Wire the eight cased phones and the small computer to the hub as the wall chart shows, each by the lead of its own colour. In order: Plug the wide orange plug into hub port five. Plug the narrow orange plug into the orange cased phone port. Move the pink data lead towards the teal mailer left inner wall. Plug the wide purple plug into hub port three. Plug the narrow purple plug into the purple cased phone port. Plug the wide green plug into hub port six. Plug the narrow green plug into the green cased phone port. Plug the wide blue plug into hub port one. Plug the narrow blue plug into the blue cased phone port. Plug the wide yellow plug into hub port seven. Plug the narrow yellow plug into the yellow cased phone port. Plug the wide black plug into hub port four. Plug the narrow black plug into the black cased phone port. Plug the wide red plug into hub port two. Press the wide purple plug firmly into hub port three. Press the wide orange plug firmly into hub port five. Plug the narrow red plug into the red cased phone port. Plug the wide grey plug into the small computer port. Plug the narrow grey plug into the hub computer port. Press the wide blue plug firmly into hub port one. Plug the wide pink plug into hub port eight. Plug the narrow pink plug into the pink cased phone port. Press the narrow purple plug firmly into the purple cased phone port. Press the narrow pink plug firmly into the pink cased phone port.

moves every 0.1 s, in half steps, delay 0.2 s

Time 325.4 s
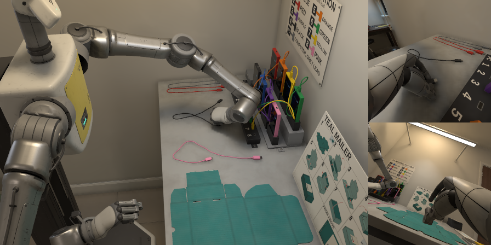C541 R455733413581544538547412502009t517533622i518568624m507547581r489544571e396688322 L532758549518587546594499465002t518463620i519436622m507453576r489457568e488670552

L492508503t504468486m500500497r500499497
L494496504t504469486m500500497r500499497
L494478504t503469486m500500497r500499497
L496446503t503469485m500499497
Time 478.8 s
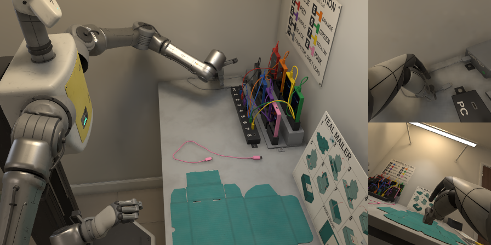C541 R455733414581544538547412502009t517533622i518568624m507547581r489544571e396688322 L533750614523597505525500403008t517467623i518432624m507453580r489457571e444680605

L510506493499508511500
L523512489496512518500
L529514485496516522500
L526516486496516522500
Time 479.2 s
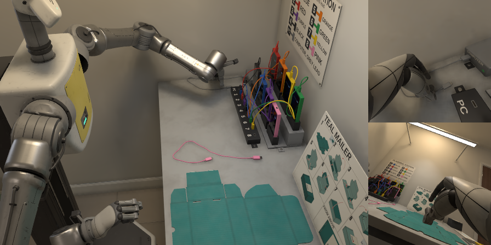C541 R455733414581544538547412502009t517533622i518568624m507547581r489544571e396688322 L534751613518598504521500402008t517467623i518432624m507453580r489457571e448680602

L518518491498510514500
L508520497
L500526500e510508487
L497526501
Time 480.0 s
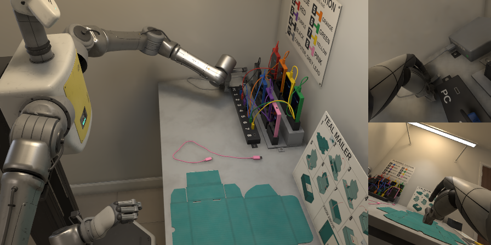C541 R455733413581544538547412502009t517533622i518568624m507547581r489544571e396688322 L539758611506600501513501401008t517466622i518432622m507453580r489457571e455682596

Lt500490498i501508498m500500497r500499498
Lt502479493i504519492r500500497
L496516500t503470486i506527484m500500496r500500497
Lt503472487i505524484m500500497r500500497
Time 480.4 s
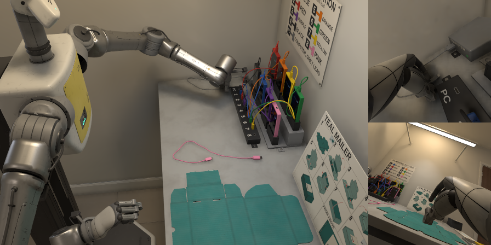C541 R455733413581544538547412502009t517533622i518568624m507547581r489544571e396688322 L540758611506600501512500401000t518461620i519437621m507453578r489456570e455682595

Lt502475489i503522486m500500497r500500497
Lt502474489m500500497r500500497
Lt502477490i504520488m500500497r500499497
Lt501480492i503518490m500500497r500499497
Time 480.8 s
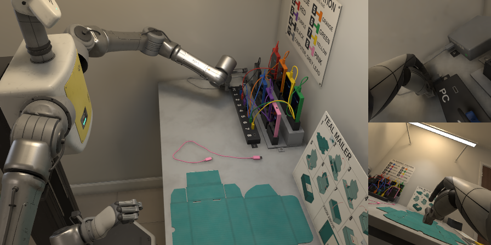C541 R455733413581544538547412502009t517533622i518568624m507547581r489544571e396688322 L540758611506600501512500401000t519456619i520442619m507453574r489456566e455682596

L495510502t501483493i503515492m500500497
L495498502t501486495i502512494m500499498r500499499
L496484500t501488497i502510496m500499500r500499500
L497472501t501487496i502511495m500500502r500500501
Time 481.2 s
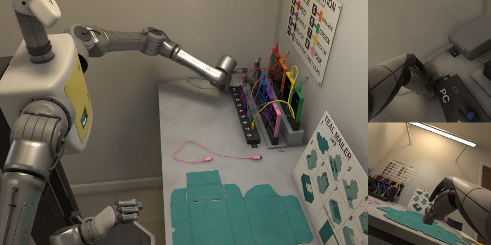C541 R455733413581544538547412502009t517533622i518568624m507547581r489544571e396688322 L540758611506600501512500401000t519457620i520442620m507453571r489455563e455682596

L497468501t501485494i502513493
L496478498t501484493i502515492
Lt502483492i503516491
Lt502482491i502517490
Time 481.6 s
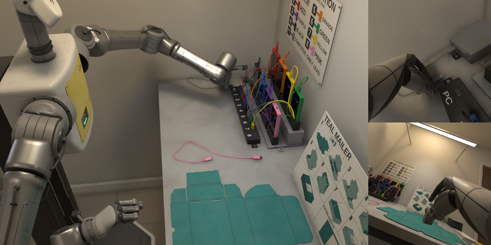C541 R455733414581544538547412502009t517533622i518568624m507547581r489544571e396688322 L539754611505600501512500401000t519456621i521441622m507453572r489455564e454680598

L500498500t502481491i504518490
Lt502480490i504519489m500500499r500499499
Lt501483492i503516491m500499497r500499498
L491496496500502500500t502484493i503515492
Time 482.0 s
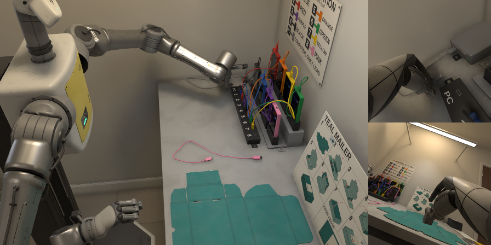C541 R455733413581544538547412502009t517533622i518568624m507547581r489544571e396688322 L539753611505600501512500401000t519456622i520442622m507453572r489455564e454680598

L482494492500506500500t502483492m500499498r500499498
L469492481499512502500t502483492m500500498
L456494466499520502500t502483492i503516491
L451496453499524502500t502481491i503517490m500500499r500500499
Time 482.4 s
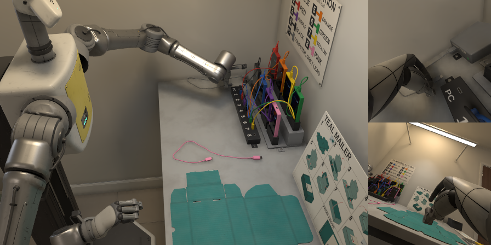C541 R455733413581544538547412502009t517533622i518568624m507547581r489544571e396688322 L538753610505600501510500401000t519456622i520442623m507452569r489454562e452679599

L454500443500526504500t503477488i505520486e472492522
L461504442500526504500t503473485i505524483e480494515
L467508447498524504500t504471483i506526481e484498510
L474512461498516504500t504470482i506526480
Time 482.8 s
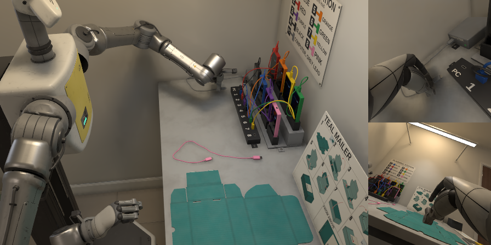C541 R455733414581544538547412502009t517533622i518568624m507547581r489544571e396688322 L528752599503600500492500400000t519456623i519443623m507452568r489454560e444678606

L484516477499508502500t504470482i506527480
L492518489t504471483i506526481
L495516496t503476487i505522485m500499499r500499499
L496510498500502500500t502481491i503517490
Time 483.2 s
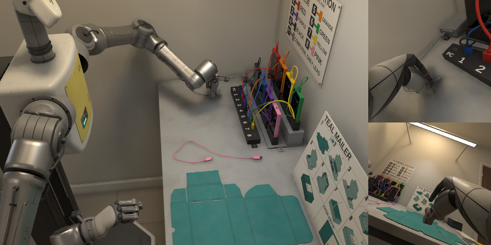C541 R455733413581544538547412502009t517533622i518568624m507547581r489544571e396688322 L524754592502600500482500402000t519456623i520443624m507452568r489454560e442678606

Lt502482491
Lt503480489i504519488
Lt503476487i504522485r500500501
Lt504473484i505525482m500501501
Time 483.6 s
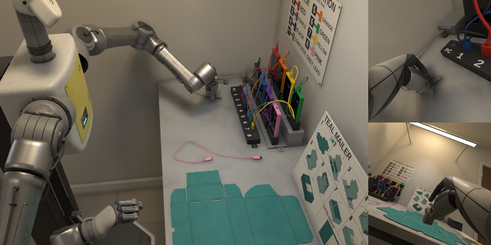C541 R455733413581544538547412502009t517533622i518568624m507547581r489544571e396688322 L523757592502600500481500402000t519456623i520443624m507451567r489453559e442680606

Lt503476486i505522484r500501502
Lt501489493i502510492m500501505r500502504
Lt499504498i500495498m500500507r500502506
Lt499510499i499490500m500501511r500504508
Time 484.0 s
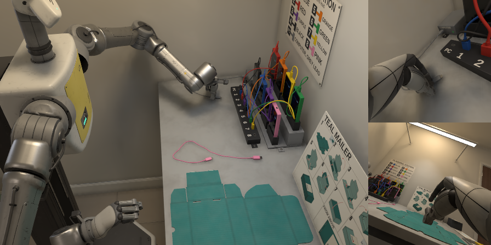C541 R455733413581544538547412502009t517533622i518568624m507547581r489544571e396688322 L523757592502600500481500402000t519456623i519443624m507452568r489453561e442680606

Lt498511500i498489501r500502507
Lr500501505
Lt499503501i499498501m500500502
hold
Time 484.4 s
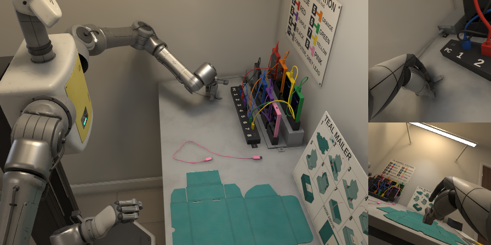C541 R455733413581544538547412502009t517533622i518568624m507547581r489544571e396688322 L523757592501600500481500402006t517465622i518433623m507453579r489457570e442680606

Lt500499500
Li500501500
hold
hold
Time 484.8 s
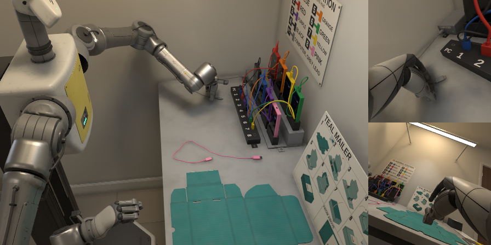C541 R455733413581544538547412502009t517533622i518568624m507547581r489544571e396688322 L523757592502600500481500402008t517466622i518432624m507453580r489457571e442680606

L500492500
L500482500
L500472500499500497500
L505470498498500495500
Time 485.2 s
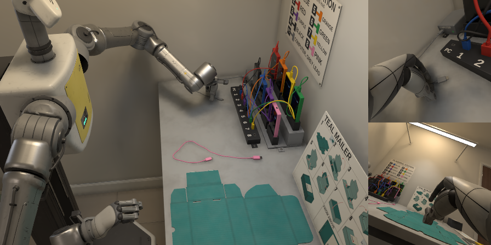C541 R455733413581544538547412502009t517533622i518568624m507547581r489544571e396688322 L523756592502600500481500402007t517466622i518433624m507453580r489457571e442679606

L507476499499500493500
L504486500
hold
hold
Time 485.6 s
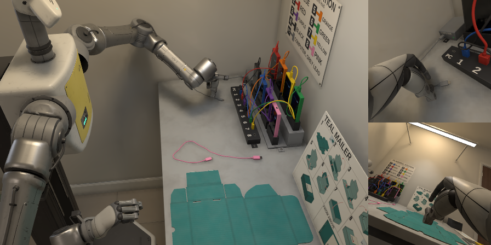C541 R455733413581544538547412502009t517533622i518568624m507547581r489544571e396688322 L525751592505600499481500402007t517466622i518433624m507453580r489457571e441677607

hold
L505504494500510500500
L512508488500520500500
L515508487500526500500
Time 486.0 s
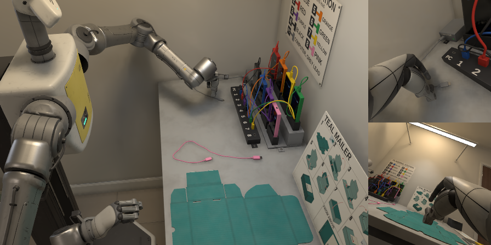C541 R455733413581544538547412502009t517533622i518568624m507547581r489544571e396688322 L525751591505600499480500402007t517466622i518433624m507453580r489457571e441677607

L515506487500528500500
L515508487500528500500e502494501
L515510487498524499500e504494500
L511514492499514497500
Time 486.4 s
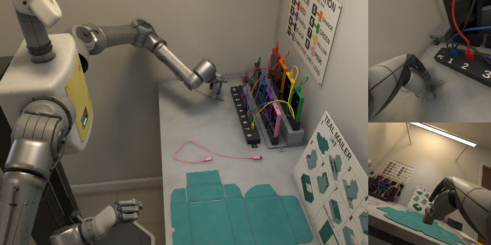C541 R455733413581544538547412502009t517533622i518568624m507547581r489544571e396688322 L529753588504600498462500408007t517466622i518433624m507453580r489457571e442677607

L504520495
L501524498500502500500
L500524500
L497520496
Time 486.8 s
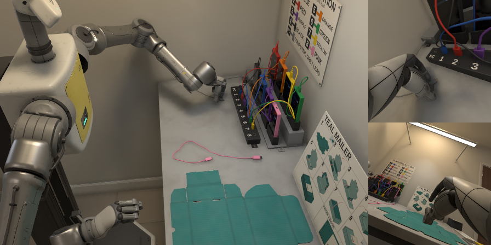C541 R455733413581544538547412502009t517533622i518568624m507547581r489544571e396688322 L531757587505600498454500411007t517466622i518433624m507453580r489457571e442679606

hold
Lt500495499i501505499m500500499r500500499
Lt501489497i502511496m500500496r500500497
L496516498t501481494i503517492
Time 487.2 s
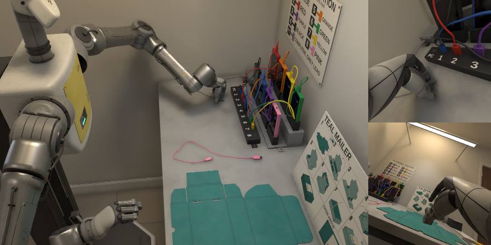C541 R455733413581544538547412502009t517533622i518568624m507547581r489544571e396688322 L531758587505600498454501411006t517465621i519433622m507453580r489457571e442679606

Lt503473488i505523486m500500496r500500497
Lt503470486i506526483m500500497r500500497
Lt503469486m500500497r500500497
L497512501t503469486m500500497r500500497
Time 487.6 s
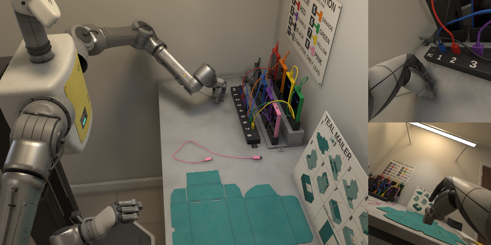C541 R455733413581544538547412502009t517533622i518568624m507547581r489544571e396688322 L531758587505600498453500412000t518462620i519438620m507453575r489457568e442679606

L497500501t503469486m500500497r500499497
L497486501t503469485i506527482m500500497r500499497
L497472501t503470484i506527481m500500497r500499497
L496464500t503470483m500499497r500499498
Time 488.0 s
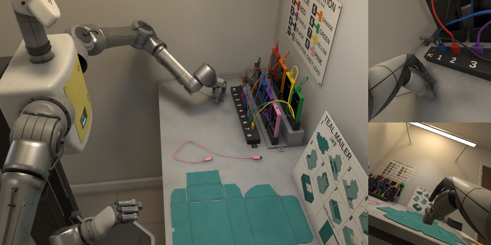C541 R455733413581544538547412502009t517533622i518568624m507547581r489544571e396688322 L531758587504600497453500412000t518461621i519438621m507453572r489456564e442679606

L496474500t503470483i506528480r500499498
Lt503470483r500499499
Lt503470483m500499499r500498499
Lt503470483
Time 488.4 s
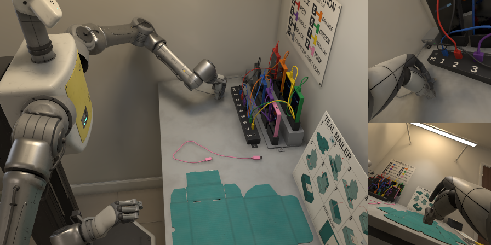C541 R455733414581544538547412502009t517533622i518568624m507547581r489544571e396688322 L531753587504600497453500412000t518460621i519437622m507452568r489455561e442676607

L498498499t503470483
Lt503471483
L497494501498504504500t503471483
L499492502497510512500t503471484
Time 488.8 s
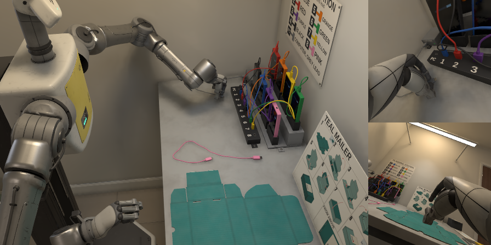C541 R455733413581544538547412502009t517533622i518568624m507547581r489544571e396688322 L531753587504600497453500412000t518460621i520437622m507451567r489453560e442676607

L502486501494520522500t503471484
L504480502490532531500t503471483e519458502
L503474504485540533500t503471483e518454504
L502472505483546532500t503471483e516456503
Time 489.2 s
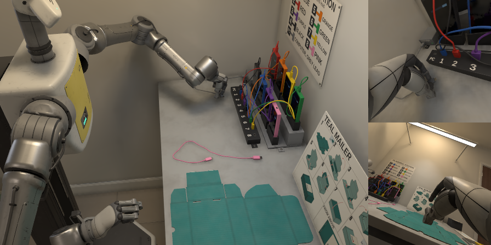C541 R455733414581544538547412502009t517533622i518568624m507547581r489544571e396688322 L531751587492600494445491417000t518460621i520437622m507451567r489453560e444671608

L503472504481550526500t503471483e514462502
L504472506481552522500t503471483
L504476506479554517500t503471483
L504476506480554510500t503471483
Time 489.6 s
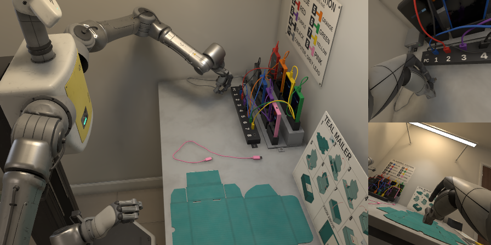C541 R455733413581544538547412502009t517533622i518568624m507547581r489544571e396688322 L531746588468594489425468442000t518460621i520437622m507451567r489453560e446663609

L505476509481556502500t503471483
L507476508483556499500t503471483
L512478508484556492500t503471483
L514480507486556487500t503471483
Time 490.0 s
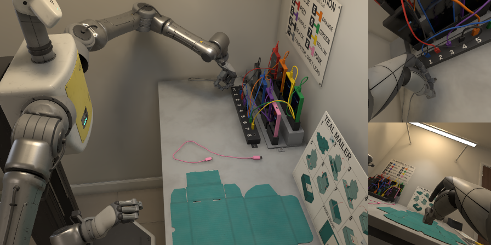C541 R455733414581544538547412502009t517533622i518568624m507547581r489544571e396688322 L532741589458591491411458481000t518460621i520437622m507451567r489453560e446659609

L516484508488556483500t503471483
L516490508490556480500t503471483
L517494506493556477500t503471483
L517496506495554473500t503471483
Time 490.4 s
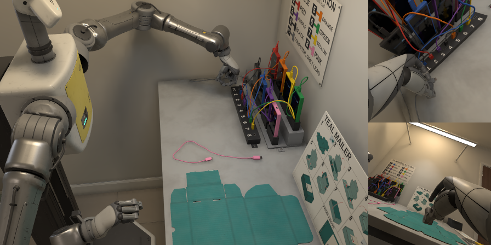C541 R455733414581544538547412502009t517533622i518568624m507547581r489544571e396688322 L535738591463593498408464518000t518460621i520437622m507451567r489453560e446659610

L516500508497554470500t503471483
L515502509499552469500t503471483e498514499
L514502509503550466500t503471483
L514502509504548464500t503471483
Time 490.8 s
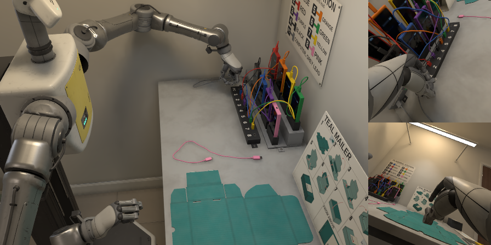C541 R455733414581544538547412502009t517533622i518568624m507547581r489544571e396688322 L540737593486599505420485558000t518460621i520437622m507451567r489453560e444662610

L512504508505546460500t503471483
L511506510506544459500t503471483
L511510510510542456500t503471483
L512512508510538454500t503471483
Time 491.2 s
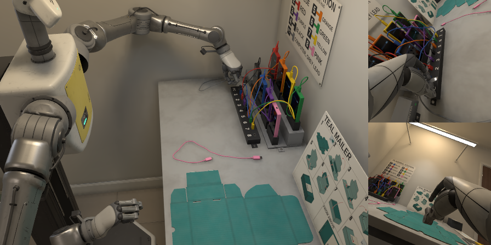C541 R455733414581544538547412502009t517533622i518568624m507547581r489544571e396688322 L545738595511599509440500580000t518460621i520437622m507451567r489453560e442666611

L510512507513532453500t503471483
L509512509514528451500t503471483
L511512510516522448500t503471483e470546497
L512512508516518448500t503471483
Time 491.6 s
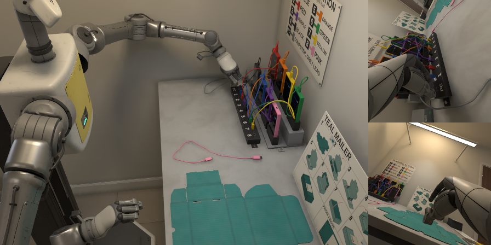C541 R455733414581544538547412502009t517533622i518568624m507547581r489544571e396688322 L549741597549587508468509594000t518460621i520437622m507451567r489453560e435676611

L511510505516512446500t503471483
L508512502515508445500t503471483
L506512501513506449500t504468482i507531479
L506510501512504455500t504468482
